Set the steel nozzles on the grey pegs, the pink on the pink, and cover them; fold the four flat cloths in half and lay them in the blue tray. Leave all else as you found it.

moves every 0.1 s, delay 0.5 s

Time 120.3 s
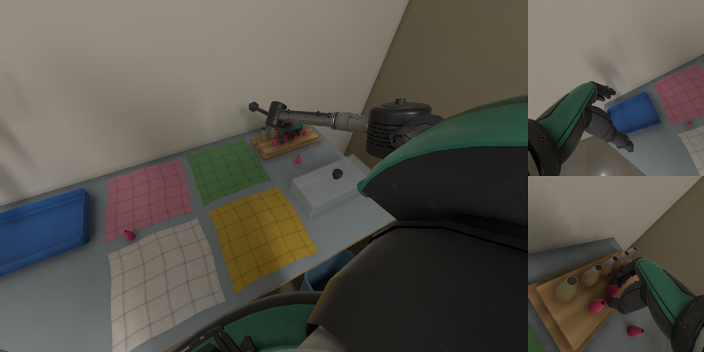C550 R520636414501599510558491581026t515525625i524567626m506565625r490542558l478541552e560559330 L372553304500600500559500419096t515512623i521394624m504394625r487393622l472396602e396566228 E464549

Rr500500502
Rl500500501
R500499500r500499501
R500495500
R500491500l501499501
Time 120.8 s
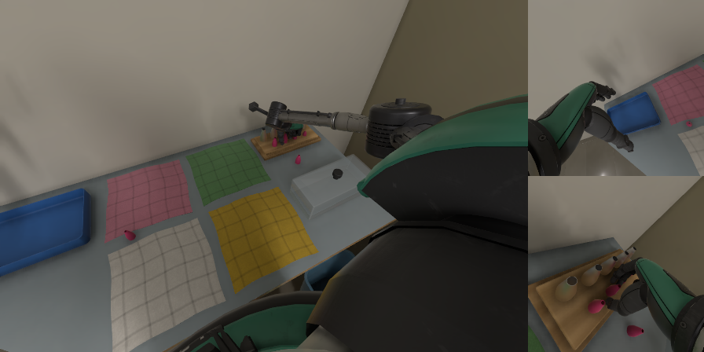C550 R520636414502599510558491581029t515525624i524569625m506569625r490541565l478540558e560559330 L372553304500600500559500419096t515512623i521394624m504394625r487393622l472396602e396566228 E464549

R500486500
R500482499
R501479497
R504479494499499500500t500498500i500502500m500502500
R508482486498498500500
R513485478496496501500
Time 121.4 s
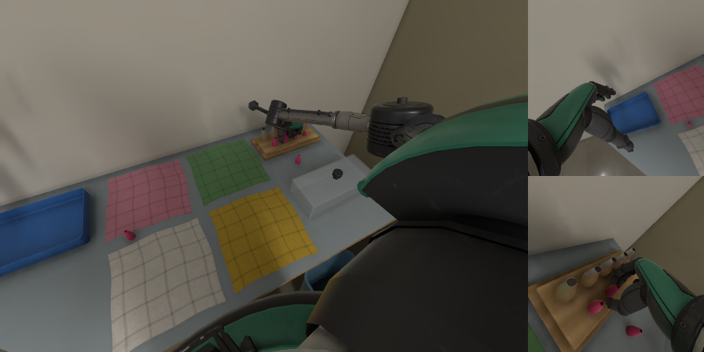C550 R520634414501599510558491581029t515525624i524569625m506569625r490540566l478539559e561558330 L372553304500600500559500419096t515512623i521394624m504394625r487393622l472396602e396566228 E464549

R516489471495495501500
R518490469495494500500
R517491469495495500500
R516492472495495500500
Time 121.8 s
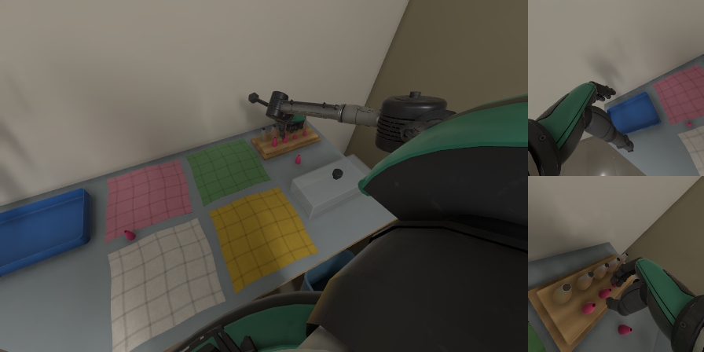C550 R521626413501599510558491581030t515524624i524569625m506569625r490540566l479539560e565555330 L372553304500600500559500419096t515512623i521394624m504394625r487393622l472396602e396566228 E464549

R512494477496496501500
R509496483497497501500
R505497491
R502499497
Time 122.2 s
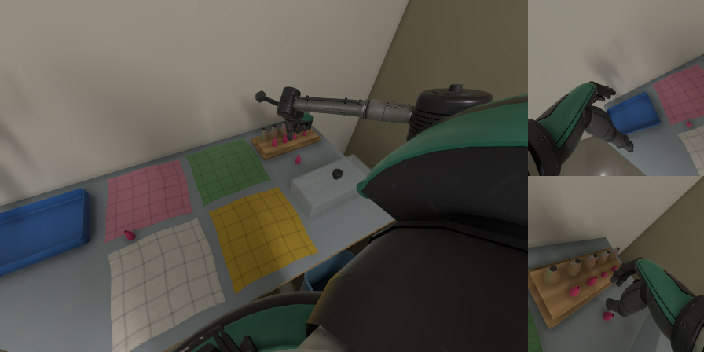C550 R526621403500600506553495585033t515523624i524571625m506570626r490540566l479539560e578550326 L372553304500600500559500419096t515512623i521394624m504394625r487393622l472396602e395566228 E464549

hold
hold
hold
R500500499 L500500500
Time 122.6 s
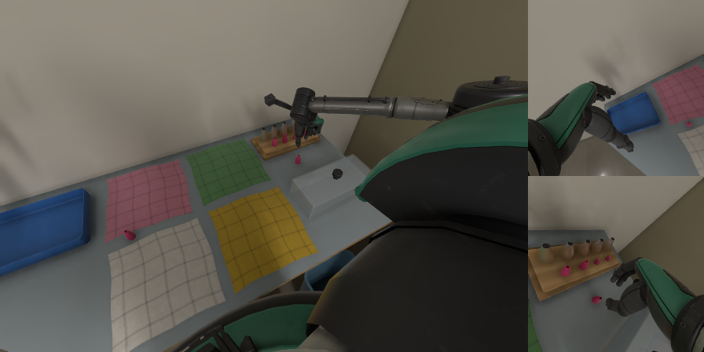C550 R532618394500600501548499588033t515523624i524571625m506571626r490540566l479539560e587545322 L372553304500600500559500419096t515512623i521394624m504394625r487393622l472396602e396566228 E464549

R500506499e500508500 L500505500e500506501
R500515500499500499500e500521499 L500515500e499516502
R500524500e500533498 L500524500e499525503
R499525501e501536497 L499527501e499528503
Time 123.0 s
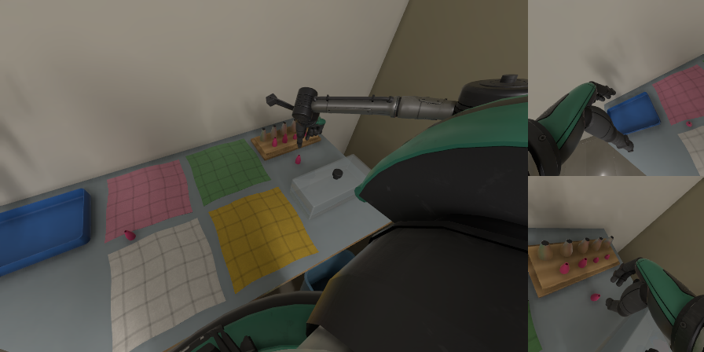C550 R532618393499600500547500588033t515523624i524571625m506571626r490540566l479539560e588544321 L372553304500600500559500419096t515512623i521394624m504394625r487393622l472396602e396566228 E464549

R498523501e502534497 L500524501e498526503
R499518500e502532497 L501518500e497523505
R500508500501499500500e503524496 L501507498e497513505
Re502512497
hold
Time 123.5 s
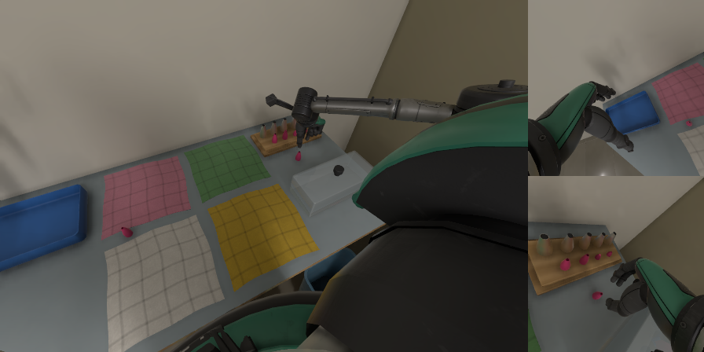C550 R533619392500600499547501588033t515523624i524571625m506571626r490540566l479539560e588546321 L372553303500600500559500419096t515512623i521394624m504394625r487393622l472396602e396567228 E464549

R500500499
hold
hold
R500504500
